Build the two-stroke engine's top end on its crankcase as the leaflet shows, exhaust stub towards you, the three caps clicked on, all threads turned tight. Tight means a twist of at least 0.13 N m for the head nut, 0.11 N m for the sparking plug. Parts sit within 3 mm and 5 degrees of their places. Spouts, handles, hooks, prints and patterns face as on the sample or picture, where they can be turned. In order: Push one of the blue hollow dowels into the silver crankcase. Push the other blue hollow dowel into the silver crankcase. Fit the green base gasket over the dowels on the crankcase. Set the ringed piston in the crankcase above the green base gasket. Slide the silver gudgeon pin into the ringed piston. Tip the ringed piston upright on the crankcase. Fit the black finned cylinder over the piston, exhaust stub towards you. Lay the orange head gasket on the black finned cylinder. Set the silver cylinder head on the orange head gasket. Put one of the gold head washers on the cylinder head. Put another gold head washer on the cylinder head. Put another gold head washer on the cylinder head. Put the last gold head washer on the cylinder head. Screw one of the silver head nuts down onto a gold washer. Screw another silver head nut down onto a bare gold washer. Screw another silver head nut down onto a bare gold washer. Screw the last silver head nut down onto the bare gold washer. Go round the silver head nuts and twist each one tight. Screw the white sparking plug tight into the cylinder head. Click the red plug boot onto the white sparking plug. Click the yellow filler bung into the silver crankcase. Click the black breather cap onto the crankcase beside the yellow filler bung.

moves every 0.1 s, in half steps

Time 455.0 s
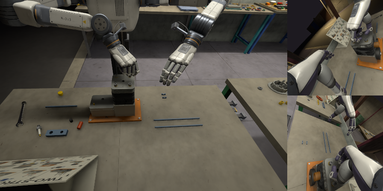C546 R488598376500600500585500448009t518530607i518565608m507543574r490540566l478539560e385539390 L534588364489598487564517575096t515519619i521388621m504388622r488387618l472389598e598533457

R505534505
hold
hold
hold
R500500500
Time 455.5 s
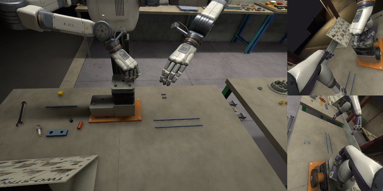C546 R489602376501600500586499450009t518530607i518565608m507543574r490540566l478539560e385541390 L534588364489598487564517575096t515519619i521388621m504388622r488387618l472389598e597533457

hold
Rt500505500i501495500
hold
Ri501495500
Ri500495500
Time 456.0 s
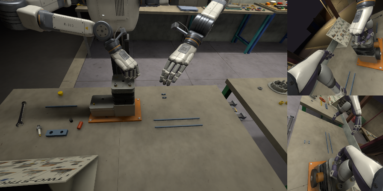C546 R489602376501600500586499449003t518533607i518560608m507543574r490540566l478539560e385541390 L534588364489598487564517575096t515519619i521388621m504388622r488387618l472389598e597533457

Rt500497499i500495500
Rt500501498i500496498
Rt501511494i502489493m500500498r500501498l501501498
Rt502519489i504483487m500500497r500500497
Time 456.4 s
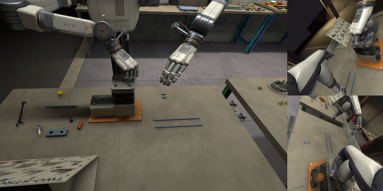C546 R489602376501600500586499449002t518534606i518557608m507543574r490540565l479539559e385541390 L534588364489598487564517575096t515519619i521388621m504388622r488387618l472389598e598533457

Rt503520488i505481485m500500497r500500497l501500497
Rt503521487i505479484m500500497r500500497l501500497
Rm500500497r500500497
Rm500500497r500500497l500500498
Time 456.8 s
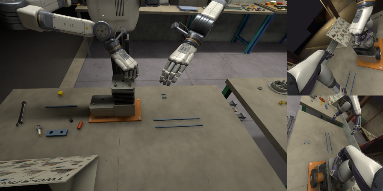C546 R489602376501600500586499449001t517535606i518558608m507544569r490540561l479540555e385542390 L534588364489598487564517575096t515519619i521388621m504388622r488387618l472389598e597533457

Rm500500497r500500497l500500498
hold
Ri505478484m500500497r500501497l500501498
R500498502
hold
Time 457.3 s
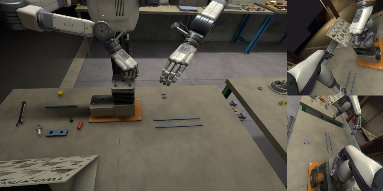C546 R489602376501600500586499449000t517535606i518557609m507544565r490541557l478540552e385541390 L534588364489598487564517575096t515519619i521388621m504388622r488387618l472389598e598533457

Rm500501498r500501499l500501499
hold
hold
R500498502500512502500r500501499l500501499
R500498502500526502500
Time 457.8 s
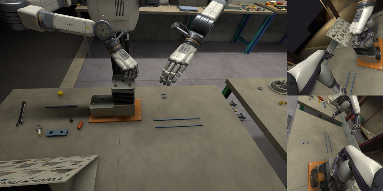C546 R489602376500600500585499447001t517535606i518557609m507545563r490542556l478542551e385542389 L534588364489598487564517575096t515519619i521388621m504388622r488387618l472389598e598533457

R500498502500532500500
R498498502500534500500
R498498502502534500500
R500498502500534500500
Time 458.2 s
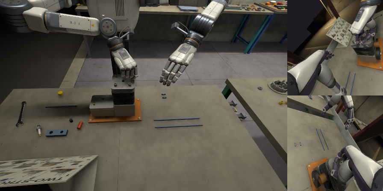C546 R489602376501600500567500426001t516535606i519557609m507545563r490542556l478542551e388543389 L534588364489598487564517575096t515519619i521388621m504388622r488387618l472389598e598533457

R500498502500532500500e523500496
R498498502500532500500
R498498502500534502500
R498500502500534502500
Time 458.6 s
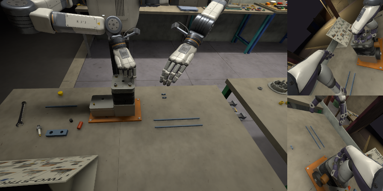C546 R489602377500600500548499412001t515535606i519558609m507545563r490542556l478542551e393544388 L534588364489598487564517575096t515519619i521388621m504388622r488387618l472389598e598533457

R498500502500534500500
R498500502502534500500e527500497
R498500502502534500500
R497500504500532502500
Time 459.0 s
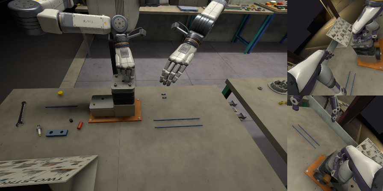C546 R489602377501600500526500403001t515535606i519558609m507545563r490542556l478542551e398545388 L534588364489598487564517575096t515519619i521388621m504388622r488387618l472389598e598533457

R497500504500520502500
hold
Rt507521486r499501500
hold
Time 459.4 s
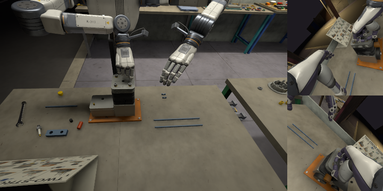C546 R489602377500600500520499402001t515535606i519558609m507545563r490543556l478542551e401545388 L534588364489598487564517575096t515519619i521388621m504388622r488387618l472389598e598533457

Rt505517490i503483488
Rt502506497i501493497r501500500
R498500502t500499500i500501500r501499500
Rt500496500i500503500
Rt500495500i499505500
Rt501494500i498508499m500499505r500499504l501498503
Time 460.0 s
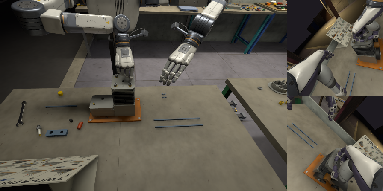C546 R488602377500600500520500402008t515531606i518562609m507545563r491542556l478542551e401545388 L534588364489598487564517575096t515519619i521388621m504388622r488387618l472389598e597533457

Rt502497500i499506499m500498507l501497505
Rt502500500i499502499m500499507r499499507l500499503
Rt502501500m500500506l500499505
Ri500498500r500500504
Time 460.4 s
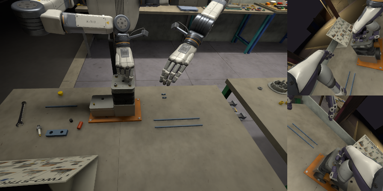C546 R488602377500600500520500402010t517529606i517566608m507543572r490540564l478539557e401545388 L534588364489598487564517575096t515519619i521388621m504388622r488387618l472389598e597533457

Rr500500502l501499504
Rm499500501r500500502
hold
R500500500500494500500
R500500500500462500500
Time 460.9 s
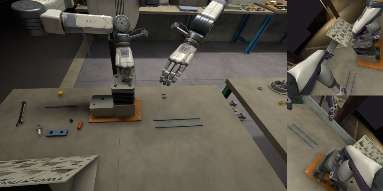C546 R488602377500600500522500402009t517529606i518565608m506543574r490540566l479539560e400545388 L534588364489598487564517575096t515519619i521388621m504388622r488387618l472389598e598533457

R500500498500424500500e438484505
R499500496500406500500
R498500498500404498500
R500498498500410498500e456478508
